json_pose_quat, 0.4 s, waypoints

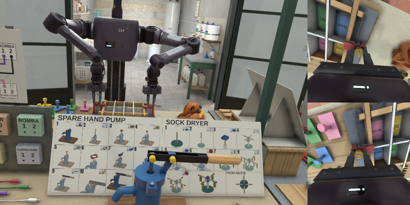R 314 -94 110, 0 0 -100, 13 99 0, 26. L 316 246 110, 0 0 -100, -23 97 0, 27. Base. Camera 1819 77 664, -93 12 -34, 9 99 8
{"right": {"position": [0.314, -0.094, 0.110], "rotation": [0.002, -0.063, -0.998, -0.002], "gripper": 0.026}, "left": {"position": [0.316, 0.246, 0.110], "rotation": [0.001, 0.114, -0.993, 0.002], "gripper": 0.027}, "base": [0.000, 0.000, 0.000]}

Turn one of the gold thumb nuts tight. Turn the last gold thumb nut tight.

{"right": {"position": [0.314, -0.095, 0.108], "rotation": [0.002, -0.320, -0.948, -0.001], "gripper": 0.000}, "left": {"position": [0.316, 0.245, 0.110], "rotation": [0.003, -0.163, -0.987, 0.002], "gripper": 0.000}}
